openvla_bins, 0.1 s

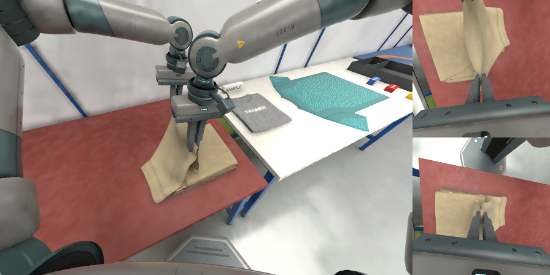R -42 28 436, -18 73 67, -89 16 -42, 8. L -125 -107 562, -17 73 66, -90 16 -41, 7. Base. Head 5 47. Camera 520, 0 -68 -73

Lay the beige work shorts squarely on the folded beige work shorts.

133 128 131 128 128 130 8 134 128 130 128 126 129 10 128 128 128 128 128
